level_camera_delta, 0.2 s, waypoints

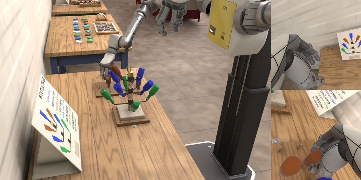R -158 727 1488, 0 100 0, -53 0 -85, 26, tips 15 30 134, 26 71 135, 7 72 135, -11 43 69. L 112 232 832, -11 99 14, 79 0 62, 39, tips 14 -23 134, 26 -78 136, 7 -78 136, -11 -43 71. Base. Camera 1577, 1 48 88, 100 -1 0

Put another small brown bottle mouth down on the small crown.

R500480500500500500485t501508498i499496499m500496499r500500497 L500500500t500500500r500499500 B500500500
